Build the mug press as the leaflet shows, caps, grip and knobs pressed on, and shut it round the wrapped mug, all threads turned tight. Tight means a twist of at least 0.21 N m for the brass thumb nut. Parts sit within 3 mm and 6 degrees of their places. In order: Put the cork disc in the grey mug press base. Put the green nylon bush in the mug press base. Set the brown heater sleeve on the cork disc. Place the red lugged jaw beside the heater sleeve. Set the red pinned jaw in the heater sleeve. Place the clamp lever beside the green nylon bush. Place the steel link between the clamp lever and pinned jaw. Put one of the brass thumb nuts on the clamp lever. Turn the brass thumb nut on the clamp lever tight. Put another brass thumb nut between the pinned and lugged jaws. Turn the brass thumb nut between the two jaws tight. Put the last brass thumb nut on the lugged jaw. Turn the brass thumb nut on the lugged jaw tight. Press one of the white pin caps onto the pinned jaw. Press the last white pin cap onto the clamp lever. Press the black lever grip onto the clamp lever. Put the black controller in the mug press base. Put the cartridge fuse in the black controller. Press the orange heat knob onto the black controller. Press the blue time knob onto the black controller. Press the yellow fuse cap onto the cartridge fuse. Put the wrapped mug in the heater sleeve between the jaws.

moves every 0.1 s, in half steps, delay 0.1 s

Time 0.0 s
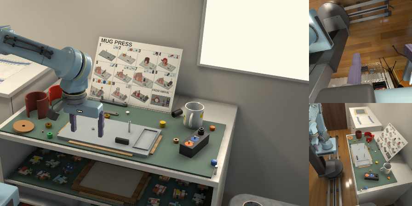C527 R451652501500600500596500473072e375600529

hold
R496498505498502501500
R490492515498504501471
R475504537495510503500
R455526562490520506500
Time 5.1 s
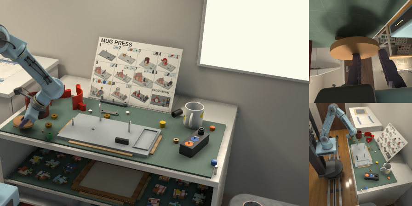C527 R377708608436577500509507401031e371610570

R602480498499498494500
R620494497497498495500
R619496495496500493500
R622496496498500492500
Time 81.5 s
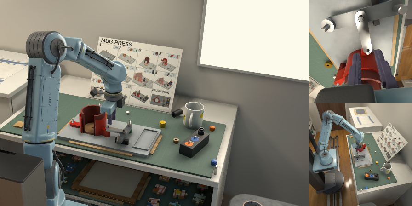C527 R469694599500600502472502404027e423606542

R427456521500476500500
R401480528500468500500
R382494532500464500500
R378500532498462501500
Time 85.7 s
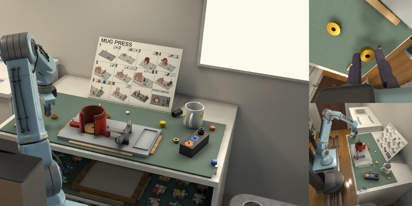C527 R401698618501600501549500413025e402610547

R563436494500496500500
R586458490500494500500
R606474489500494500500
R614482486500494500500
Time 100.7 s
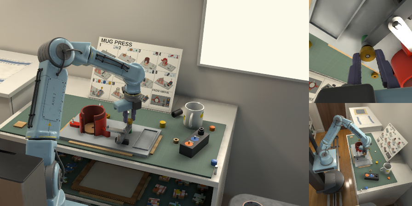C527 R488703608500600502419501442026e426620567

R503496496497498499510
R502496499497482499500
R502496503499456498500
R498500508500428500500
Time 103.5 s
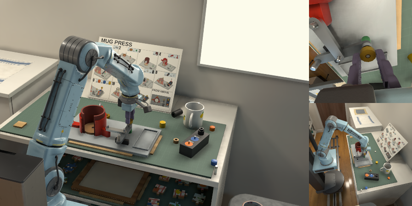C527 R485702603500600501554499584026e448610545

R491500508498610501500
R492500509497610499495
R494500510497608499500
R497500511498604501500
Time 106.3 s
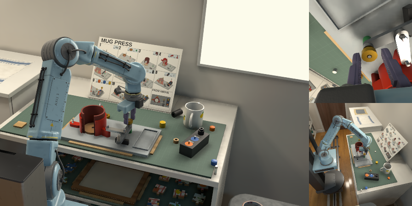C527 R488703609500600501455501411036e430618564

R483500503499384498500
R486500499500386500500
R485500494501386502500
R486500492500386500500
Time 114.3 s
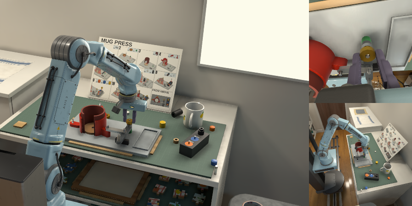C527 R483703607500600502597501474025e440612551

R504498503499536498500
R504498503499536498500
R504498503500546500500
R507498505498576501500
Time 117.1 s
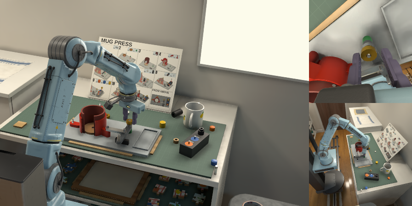C527 R483703608500600502586501449036e438612554

R497502483502388499500
R500500484502392499500
R503500485500392500500
R507500487500394500500
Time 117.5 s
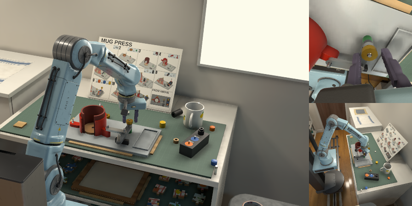C527 R482703604500600501595500530036e443610548

R509500488502394499500
R510500490503396501500
R510500494503406501500e517500490
R511500499500424500500
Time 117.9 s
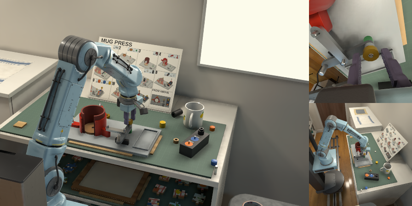C527 R484703602500600501546499589036e448610544

R508500502500450500500
R506500503500480500487
R499500503500512500500
R495500503500542500500
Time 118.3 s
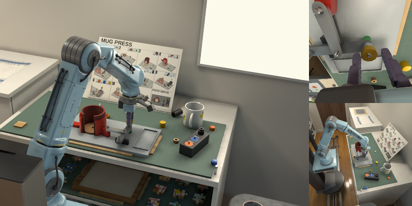C527 R486703602500600500519500598036e450610543

R493500504500570500500
R490500506500592500500
R491500508498604501500
R492498509498610501500
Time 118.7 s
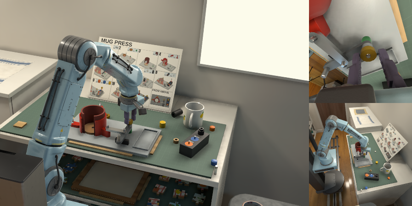C527 R484703603500600501568499573027e447610545

R494498510497610499493
R497500511497610499500
R500498512500610500500
R502498512500612500500
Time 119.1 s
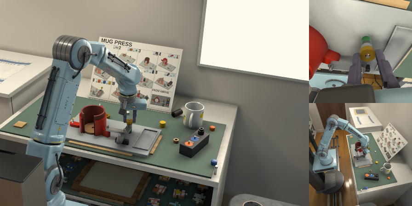C527 R483703606500600501599500489025e441611550

R507498512498614501505
R509498511498616501500
R512498509500612500500
R515498506499614498500
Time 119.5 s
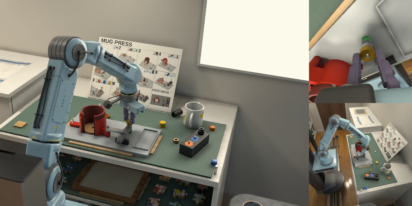C527 R484703608500600501565501424025e438613554

R515498503499614498500e471516530
R516498500500614500500e472518532
R517496497500614500500
R517496493500614500500
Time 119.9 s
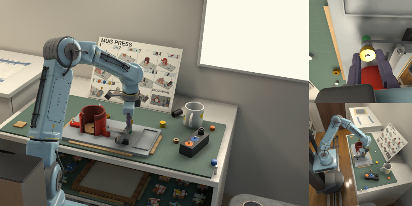C527 R486703609500600502484502401025e432616560

R516496491498604501500
R513496490498586501500
R508496491499560498500
R508496493499530498500
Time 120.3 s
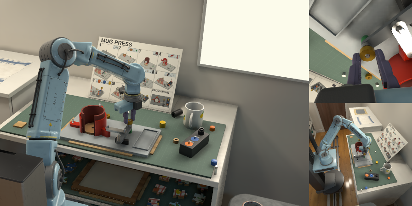C527 R488703608500600502421501438026e426620567

R504496495
R504496495
hold
R503496498500490500510
R504496503500466500500
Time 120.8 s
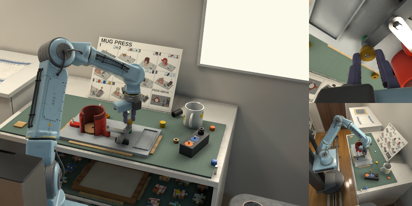C527 R488703608500600502419501441025e426620567

R501498506497436499500
R493502508497408499500
R488502507500392500500
R485500502500388500500
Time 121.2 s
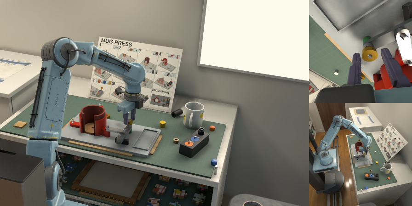C527 R488703609500600501452501412036e430618564

R482500501500386500500
R483500498500384500500e518486474
R487500493500386500500
R485500490500386500500
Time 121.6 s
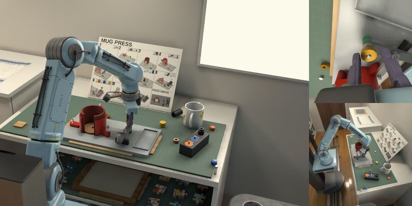C527 R485703609500600501534501406036e435615558

R489500488502386499500
R492500486502386499500
R496500484500388500500
R498500485500390500500
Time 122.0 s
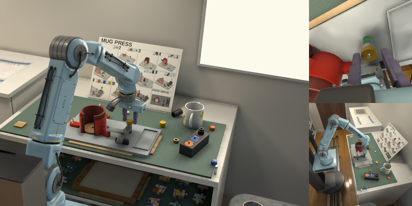C527 R483703607500600501594500465036e440612552

R501500486500390500500
R503502485503392501500
R506500485503392501500
R509500488502394499500e517498486
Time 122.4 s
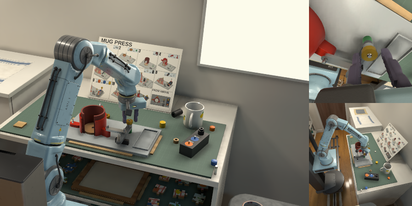C527 R483703604500600501589500545036e445610546

R511500491502398499500e516500488
R511500496500410500500e518500492
R511500499500430500500
R505500502500460500500
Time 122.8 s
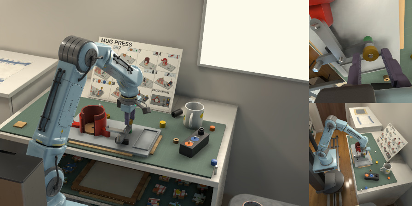C527 R485703602500600501534499594036e449610544

R502500503500490500487
R499500503500522500500
R495500503500550500500
R492500502500580500500
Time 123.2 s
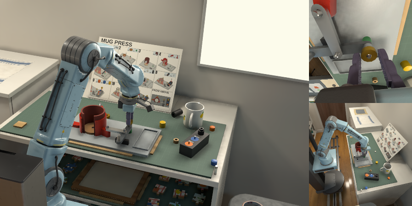C527 R486703603500600501528499596026e449610544

R489498504498600501500
R490498506498608501500
R493498508498610501495
R494498510498610501500
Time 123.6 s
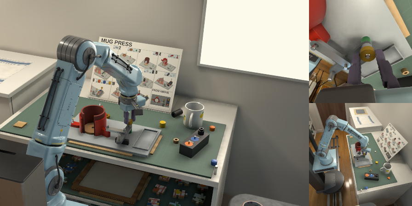C527 R484703604500600501585500552026e445610547

R497498511500610500500
R503500496500462500500
R505502493500418500490
R505502493500438500500
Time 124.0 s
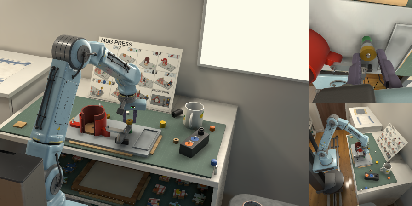C527 R483703605500600501597500525027e444611548

R501502497500484500494
R500500500
R500500500500500500490
R500500500500500500490
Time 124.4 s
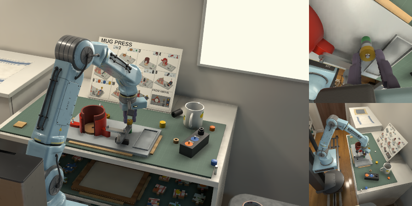C527 R483703604500600501592500540025e445610547

R500500500500500500490
hold
R500500500500504500500
R498500501500510500500
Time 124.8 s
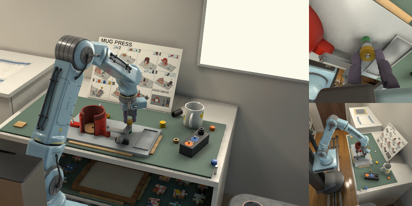C527 R483703604500600501592500539025e445610547

R498502501500514500500
hold
R498500501
hold
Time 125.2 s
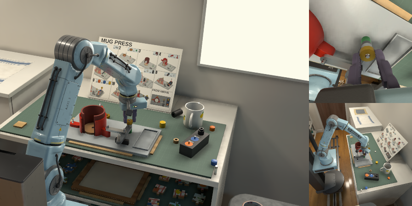C527 R483703605500600501594500534025e444610548

hold
R498500501500510500500
R498500501500516500500
R498500501500514500500
hold
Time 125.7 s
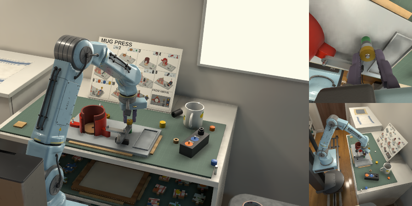C527 R483703605500600501596499529025e444610548

hold
R500500500498502501510
R500500500498502501509
R500500500500502500500
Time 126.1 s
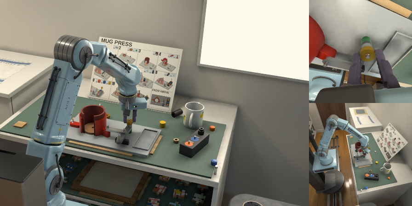C527 R483703605500600501596500527033e444611548

hold
hold
R498500501
R497496499
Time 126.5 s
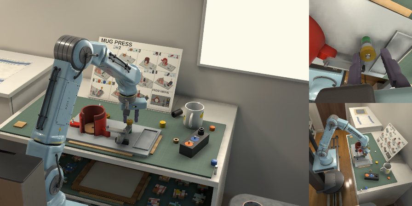C527 R483703605500600501596500526034e444611548

R497478499
R497462502500502500500
R484468520500512500500
R471488542500524500503
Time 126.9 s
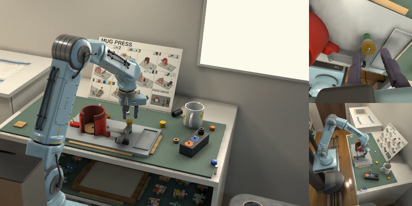C527 R482698605500600501597500525034e443609546

R458510560498536501500
R451522569500544500500
R447530573500546500500
R447530573500546500500
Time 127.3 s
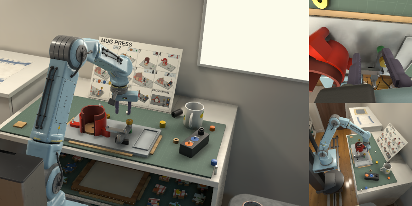C527 R473700618500600501600500496037e439612553

R449530572500546500500
R446530572500544500500
R450528567500542500500
R457526559500538500500
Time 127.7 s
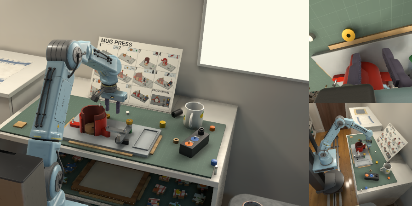C527 R461707634500600501593500463037e433620566

R472524541500526500500
R486524520500512500500
R497516506
hold
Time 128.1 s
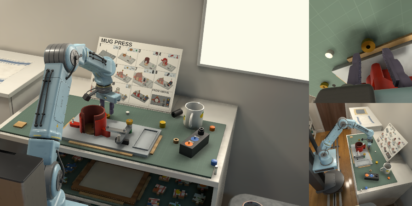C527 R456712642500600501586500448037e429626574

hold
hold
R501512502
R504524503500502500500
R504524500
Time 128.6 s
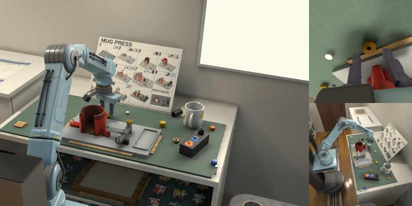C527 R456713642500600501586501449037e429627574

R505514497
hold
hold
R500502500499500498463
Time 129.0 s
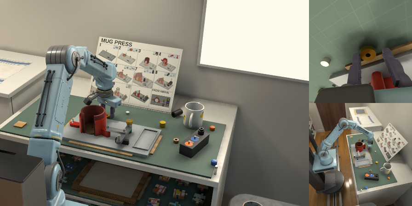C527 R457716642500600501585501448037e429628575

hold
hold
hold
hold
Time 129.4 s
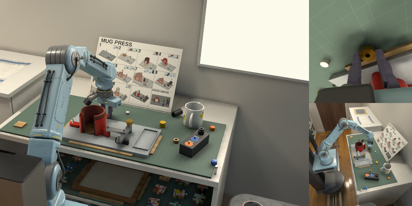C527 R457716642501600501585500448026e429628576

hold
hold
hold
R500480500
R500456500
